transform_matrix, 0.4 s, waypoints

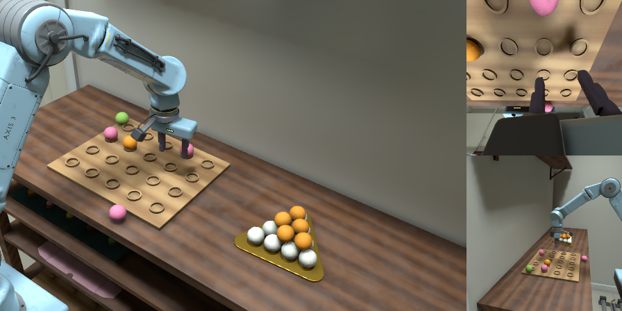R 571 -41 95, 0 0 -100, 22 -98 0, 48. Base. Camera -147 -617 758, 71 38 -59, 52 -85 8
matrix: 0.977 0.215 0.001 0.571 0.215 -0.977 0.002 -0.041 0.002 -0.002 -1.000 0.095; gripper: 0.048
base: 0.000 0.000 0.000

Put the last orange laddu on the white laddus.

matrix: 0.996 0.087 0.004 0.595 0.087 -0.996 0.004 0.121 0.004 -0.003 -1.000 0.079
